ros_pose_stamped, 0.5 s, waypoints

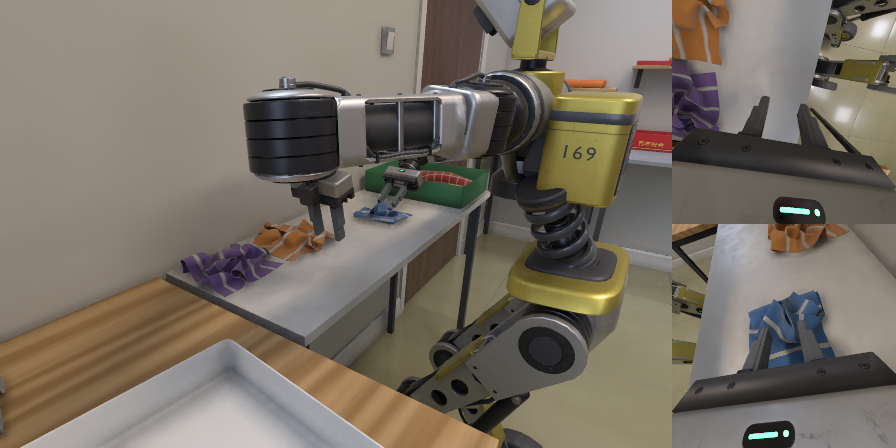R 435 -221 44, 1 84 -55, 100 -1 0, 37. L 303 230 123, 0 -24 -97, -100 1 0, 40. Base. Camera -150 805 413, 57 -75 -35, -79 -61 1
right_pose: {position: {x: 0.4350, y: -0.2214, z: 0.0436}, orientation: {x: -0.624, y: -0.619, z: -0.338, w: 0.335}}
right_gripper: {position: 0.0368}
left_pose: {position: {x: 0.3026, y: 0.2303, z: 0.1227}, orientation: {x: 0.700, y: -0.704, z: 0.087, w: 0.086}}
left_gripper: {position: 0.0401}
base: {forward: 0.0000, left: 0.0000, turn_left: 0.000}

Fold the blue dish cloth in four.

right_pose: {position: {x: 0.4349, y: -0.2582, z: 0.0516}, orientation: {x: -0.632, y: -0.627, z: -0.322, w: 0.321}}
right_gripper: {position: 0.0458}
